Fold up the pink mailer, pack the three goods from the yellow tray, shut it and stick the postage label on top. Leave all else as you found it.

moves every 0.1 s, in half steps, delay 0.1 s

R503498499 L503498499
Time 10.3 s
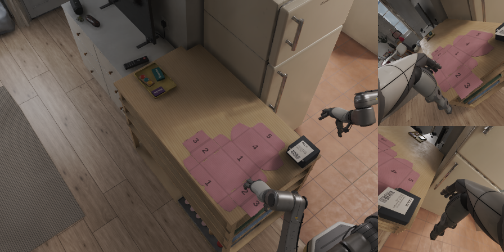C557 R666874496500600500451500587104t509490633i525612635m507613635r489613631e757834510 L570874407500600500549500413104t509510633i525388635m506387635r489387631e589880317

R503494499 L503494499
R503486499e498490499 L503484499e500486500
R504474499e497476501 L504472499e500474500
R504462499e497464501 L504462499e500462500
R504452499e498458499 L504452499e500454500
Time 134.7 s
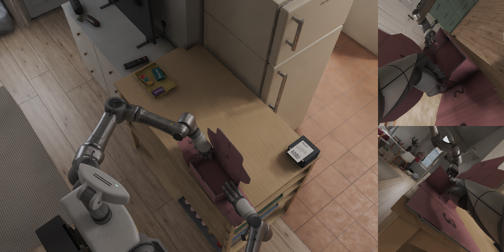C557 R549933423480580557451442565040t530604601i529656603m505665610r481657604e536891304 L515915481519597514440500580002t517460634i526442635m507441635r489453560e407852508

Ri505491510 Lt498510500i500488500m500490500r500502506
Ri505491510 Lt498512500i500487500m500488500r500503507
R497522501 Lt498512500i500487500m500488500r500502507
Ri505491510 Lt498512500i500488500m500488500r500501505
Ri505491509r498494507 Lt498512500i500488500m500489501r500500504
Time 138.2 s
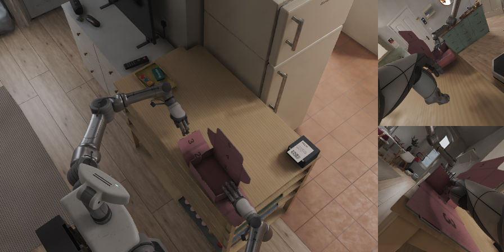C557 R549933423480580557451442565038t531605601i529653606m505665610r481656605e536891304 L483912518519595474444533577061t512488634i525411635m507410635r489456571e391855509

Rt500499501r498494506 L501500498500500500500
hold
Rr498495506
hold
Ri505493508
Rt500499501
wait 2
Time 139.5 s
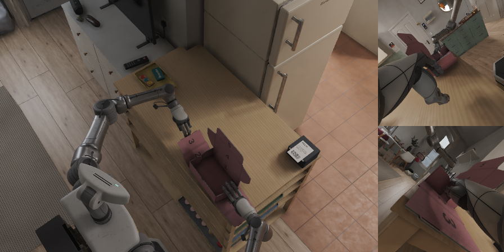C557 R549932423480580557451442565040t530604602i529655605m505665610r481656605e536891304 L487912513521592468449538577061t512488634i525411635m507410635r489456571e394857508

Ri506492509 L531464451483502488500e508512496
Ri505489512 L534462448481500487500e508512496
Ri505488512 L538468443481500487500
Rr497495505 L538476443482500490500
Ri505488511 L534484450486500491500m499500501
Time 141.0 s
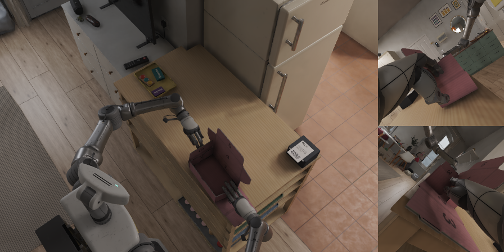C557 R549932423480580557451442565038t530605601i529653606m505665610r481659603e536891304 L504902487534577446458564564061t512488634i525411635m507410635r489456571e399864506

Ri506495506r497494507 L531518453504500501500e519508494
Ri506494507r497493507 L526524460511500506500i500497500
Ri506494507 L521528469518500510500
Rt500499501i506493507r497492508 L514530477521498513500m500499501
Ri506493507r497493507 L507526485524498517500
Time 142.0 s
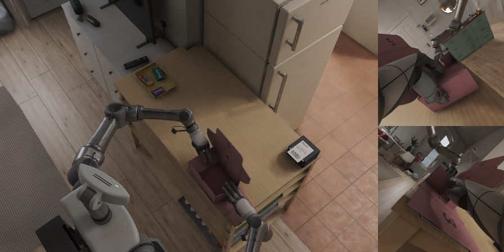C557 R549932423480580557451442565040t530604602i529655605m505665610r480656606e536891304 L512912475522591466450541576062t512488634i525410635m507409635r489456571e406860506

L500502500502500501500t500498500i500502500m500501500
Rr498494506 L502504494509500505500t501495500i500501500m500501500
Ri505490510 L502506488515500511500m501500500e515470505
L503508491519500513500t501496500e521464505
L501508496521500513500t500493499i500504500m500504499
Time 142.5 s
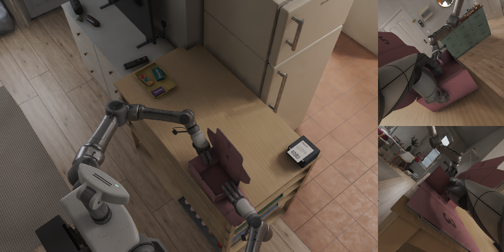C557 R549932423480580557451441565039t530605601i529655604m505665610r481654607e536891304 L512913474517595473448532579059t513485634i525411635m507409635r489456571e408857507

Rr498496504 L501508498521500513500t500493499r500500499
Rr498497504 L500508500521500513500t500494499i500505500m499505499r500500498
L502508501521500513500t500495500i500505500m500504500
L502508501519500513500t500495500i500505500m500504500r500500498
L500508500519500513500t500495500
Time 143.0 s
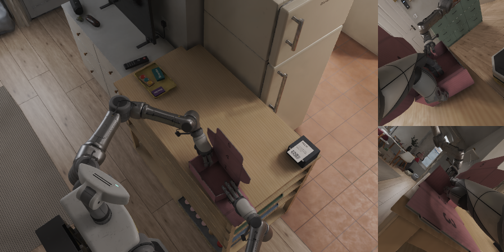C557 R549932423480580557451442565039t530605601i529655605m505665610r481657604e536891304 L512915475505600492445510583049t514480634i526415635m507414634r489456569e413848507

Rt500499501 L500508500521500513500t500495499i500504499m500503500
L499508502521500513500t499495499m500503500
L499506502521500513500t499496500i500504500m500503500
Rr499493507 L501506503521500513500t499497500e532478492
L501506503520500511500t498497500i499504500m500502500
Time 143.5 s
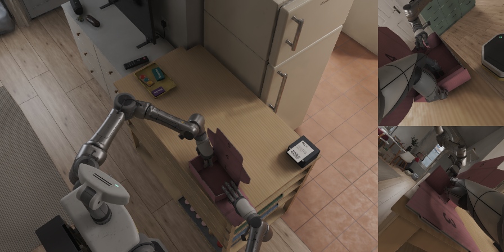C557 R549932423480580557451442565039t530604601i529655605m505665610r481657604e536891304 L511917476493599511446487583041t514475633i526419635m507418634r489456568e420842506

Rr499494507 L499504504511500506500t500496499m500503500
Rr498494506 L496500505t500496499
Ri504491509r498495506 L496500507t500496499i500503500
L497500508t500497500m500502500
L497500508t499498500i500504500
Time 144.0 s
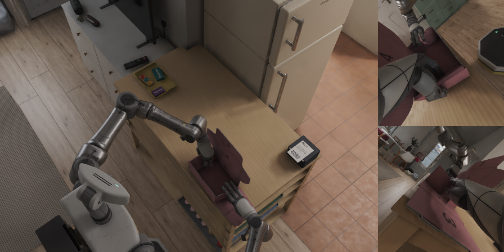C557 R549932423480580557451442565039t530604601i529654605m505665610r482656606e536891304 L511917477489598517446480582035t515471633i525420635m507420635r489456568e423840506

Rr498495506 L496498505t499499500m500503500
L496498505t499499500i500504500
Rt500501499r497494506 L497500508t499498500i500504500m500503500
Rr497495506 L498500506t500498500i500504499
Rr497494506 Lt500498500i499505499m500503499
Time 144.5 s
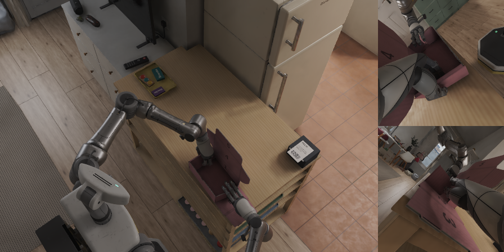C557 R549932423480580557451442565039t530604601i529654605m505665610r482656606e536891304 L510917478489598517446480582031t516469633i526422636m507422635r489456568e422840506

R499500502500500500500 Lt500498500i499505499m500503499
Rr497494506 Lt499498500
Rr498497503 Lt499499500m500502500
R496504499i502497504r499498502 Lt499499500i500504500m500502500
Ri501498503r500498502 Lt499499500m500503500
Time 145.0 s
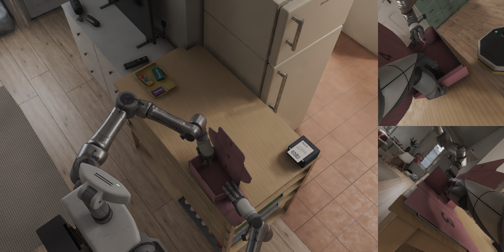C557 R550932423479579558452440564037t530604601i531651609m505665610r479653608e536891304 L510917478489598517446480582026t516466633i525425635m507424635r489456568e422840506

Rr501500501 Lt499498500
Ri501498502 Lt500498500i500504500m500503500
Rt500501499i500497503r501501499 Li500504499
R496512501495500496500r501497503 L496500501t500497499i500505499m500503499
R494524500491498495500i500497503 L492498506t500495499i499506499m500504499
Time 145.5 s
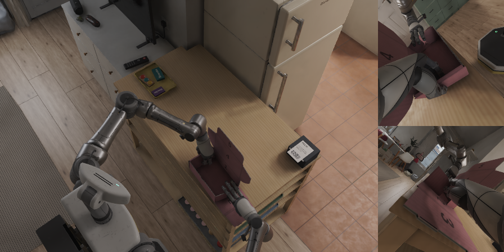C557 R550932423480579557452441565038t530605601i530653607m505665610r480655607e536891303 L510917478489598517446480582023t516465633i526427635m507426635r489456568e422839506

R494528498489498494500i501497503r501500500 L490496509t500494499m500504499r500500499
R494526498i502496504r499499501 Lt500495499i499505499
Rt500499501i504495506 Lt500497499i500506499m500504499
Ri505493508 Lt499497499
Ri506493508r498496505 Lt499497499i500506499m500504499
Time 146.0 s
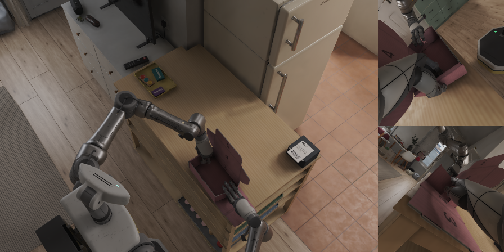C557 R549933423480581556451443566040t531605601i526658601m505665610r482659602e536891304 L509917479489598517446480582014t517459632i526430635m507429634r489456567e421839506

Ri506492510 Lt500495499i499506498m500504499
Ri507492509r497495506 L497500503494500498500t500494498i499506498m500504499r500499499
Ri507491510 L496498505482500490500t500493498i499506498m500504499
Ri508489512r497494507 L496498507474500483500t500492498i499506499m499504499
Ri508490511r497494507 L493500508469500479500t500491497i499506499m499504499
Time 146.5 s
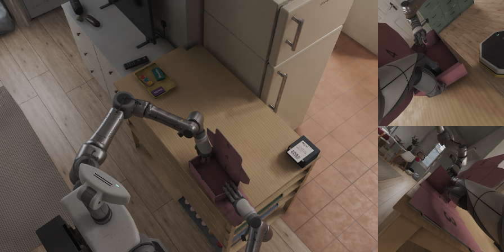C557 R549933423480581556451442566040t530604601i526657602m505665610r482658603e536891304 L509917479494599509446489583009t517458632i525433634m507433634r489455566e418841507

Ri508490511r497494507 L495500509469500479500t500490497i499507499m500505499r500500499
Ri508489511r497494507 L495500509468498481500t500489496i499508498m500506499
Ri508489511r498494507 L495502509467498480500t500488495m500506498
Ri509489511 L495502509467500478500t500486495i499509497m499507497
L496502507472500482500t500485494i499510497m500508497e484540492
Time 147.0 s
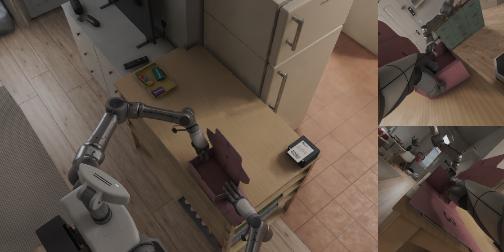C557 R549933423480580556451442566039t530604601i528655604m505665610r481657605e536891304 L509917480513597481447523581005t518455632i525435635m507434634r489455566e408852508

L496500505484498490500t500485494i499511496m500509496r500500499
Rr500497503 Lt500484494i498512496m500510496
Lt500484493i498514495m499512494
Ri507488513 Lt500483492r500500498
Rr501500500 Lt500482492i498515495m499513494
